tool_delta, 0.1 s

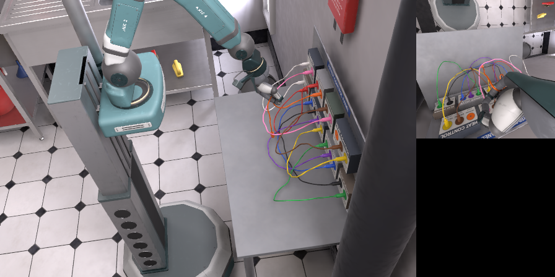R 107 949 908, 68 55 -48, -18 76 63, 0, tips 17 42 107, 19 52 108, 6 45 62. Camera 1359, -10 76 64, 99 13 0

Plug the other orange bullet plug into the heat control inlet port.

R473493506502496502501t501506497i501494497m500500500
